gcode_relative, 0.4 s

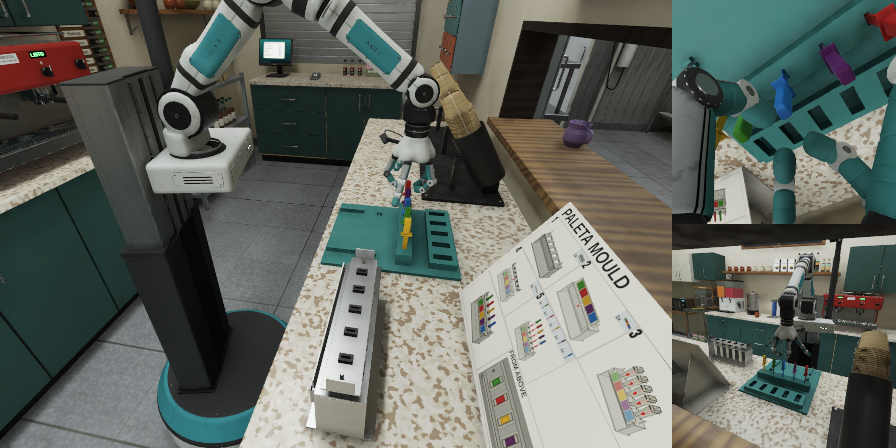R 632 -82 163, 0 0 -100, 98 -21 0, 29, tips 0 -23 133, 112 -36 130, 14 18 133, -13 19 133, -112 -36 130. Base. Camera 403 -874 561, 3 84 -54, 100 -4 0

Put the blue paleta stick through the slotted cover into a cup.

G91 G1 X0.7 Y2.1 Z-7.8 A-0.2 B-0.3 C-0.5 S30.0
